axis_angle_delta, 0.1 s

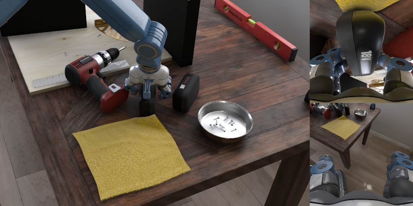R 393 -34 947, 34 81 -49, 94 -33 10, 115, tips 0 -72 116, 15 70 117, -15 70 117. L 368 588 815, -10 29 -95, -95 -32 0, 55, tips 0 39 116, 15 -38 117, -15 -38 117. Camera 642 -267 1546, -21 72 -66, 95 32 4

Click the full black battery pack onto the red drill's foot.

right position: 0.0 0.0 0.0
left position: -0.1 0.0 -0.2; rotation: 0.42 -0.59 -0.69 0.1; gripper: 5.2; thumb: 0.0 -0.2 0.0; index: 0.0 0.2 0.0; middle: 0.0 0.1 0.0
